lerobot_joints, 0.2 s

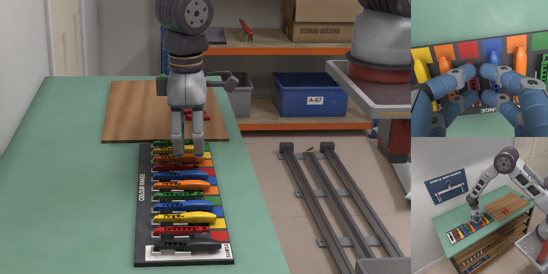R joints -32 42 104 3 36 -55, 732 296 62, -4 1 -100, 10 99 0, 4, tips 18 -11 145, 18 8 145, -18 9 144, -18 -9 145. Torso joints 434. Base. Camera 797 1325 511, -8 -92 -38, -100 8 2
{"j1.pos": -31.9, "j2.pos": 41.9, "j3.pos": 104.1, "j4.pos": 2.8, "j5.pos": 36.0, "j6.pos": -54.7, "grip.pos": 3, "thumb_x.pos": 18.5, "thumb_y.pos": -11.3, "thumb_z.pos": 144.6, "index_x.pos": 18.4, "index_y.pos": 8.3, "index_z.pos": 144.6, "middle_x.pos": -18.4, "middle_y.pos": 9.2, "middle_z.pos": 144.4, "ring_x.pos": -18.4, "ring_y.pos": -8.9, "ring_z.pos": 144.5, "t1.pos": 433.6, "forward.pos": 0.0, "left.pos": 0.0, "turn_left.pos": 0.0}

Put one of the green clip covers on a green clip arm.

{"j1.pos": -27.0, "j2.pos": 39.8, "j3.pos": 108.2, "j4.pos": 3.5, "j5.pos": 34.6, "j6.pos": -52.7, "grip.pos": 21, "thumb_x.pos": 18.5, "thumb_y.pos": -20.5, "thumb_z.pos": 146.3, "index_x.pos": 18.4, "index_y.pos": 20.5, "index_z.pos": 147.0, "middle_x.pos": -18.4, "middle_y.pos": 20.2, "middle_z.pos": 146.4, "ring_x.pos": -18.4, "ring_y.pos": -20.5, "ring_z.pos": 146.8, "t1.pos": 433.6, "forward.pos": 0.0, "left.pos": 0.1, "turn_left.pos": 0.0}
